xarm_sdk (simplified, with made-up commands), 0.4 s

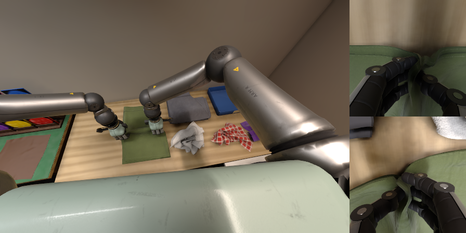R 447 71 817, 4 0 -100, -100 -8 -4, 4, tips 0 -12 144, 23 0 145, 0 10 146, -23 4 145. L 427 277 818, 3 0 -100, 100 7 3, 4, tips 0 18 144, 23 4 144, 0 -4 146, -23 1 144. Base. Head -5 58. Camera 124 -3 1483, 52 -5 -85, -9 -100 0
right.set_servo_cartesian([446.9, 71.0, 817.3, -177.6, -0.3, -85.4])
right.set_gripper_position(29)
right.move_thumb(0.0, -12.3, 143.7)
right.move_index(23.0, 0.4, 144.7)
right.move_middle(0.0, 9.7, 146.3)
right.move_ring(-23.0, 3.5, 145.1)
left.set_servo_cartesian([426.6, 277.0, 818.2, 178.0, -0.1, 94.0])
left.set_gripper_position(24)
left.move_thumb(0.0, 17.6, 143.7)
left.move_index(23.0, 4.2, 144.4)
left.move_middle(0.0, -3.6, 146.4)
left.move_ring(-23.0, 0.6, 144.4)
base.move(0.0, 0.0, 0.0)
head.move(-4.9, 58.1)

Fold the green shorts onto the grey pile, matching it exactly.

right.set_servo_cartesian([447.5, 70.5, 843.8, -176.2, -0.5, -85.4])
right.set_gripper_position(0)
right.move_thumb(0.0, 10.5, 131.2)
right.move_index(23.0, -9.3, 139.9)
right.move_middle(0.0, -5.3, 140.2)
right.move_ring(-23.0, -6.6, 139.8)
left.set_servo_cartesian([427.5, 277.2, 845.8, 176.5, -0.1, 94.5])
left.set_gripper_position(0)
left.move_thumb(0.0, -5.8, 132.2)
left.move_index(23.0, 14.0, 138.7)
left.move_middle(0.0, 11.6, 138.8)
left.move_ring(-23.0, 10.1, 139.4)
base.move(0.1, 0.0, 0.0)
